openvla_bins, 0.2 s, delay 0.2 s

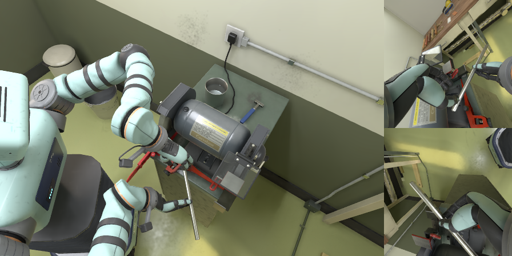R -12 220 689, 98 -7 21, -15 51 85, 6, tips 13 31 104, 14 50 105, 2 49 104. L -45 101 646, -6 45 89, -97 -23 5, 22, tips 13 -22 103, 18 -57 105, 3 -58 105. Camera 842, 3 -52 -85

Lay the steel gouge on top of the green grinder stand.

122 115 118 126 138 137 0 128 128 128 128 128 128 128 128 128 131 128 118 124 119 125 89 128 128 128 128 128 128 128 128 128
